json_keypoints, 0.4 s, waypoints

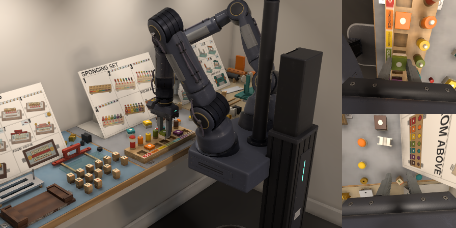R 511 -113 113, 3 5 -100, 100 2 3, 34. L 300 175 68, -1 0 -100, 100 0 -1, 31. Base. Camera -776 1362 840, 61 -69 -40, -75 -66 1
{"right": {"points": [508.2, -119.2, 232.4, 484.5, -114.0, 111.9, 538.0, -113.0, 113.3]}, "left": {"points": [300.4, 174.8, 187.7, 325.2, 174.9, 67.6, 274.1, 174.9, 67.9]}, "base": [0.0, 0.0, 0.000]}

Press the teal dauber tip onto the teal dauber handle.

{"right": {"points": [534.8, -177.7, 214.4, 511.8, -171.8, 93.8, 565.3, -170.7, 95.5]}, "left": {"points": [299.4, 173.7, 182.8, 308.9, 173.6, 62.7, 288.9, 173.6, 62.8]}, "base": [0.1, -0.4, 0.000]}
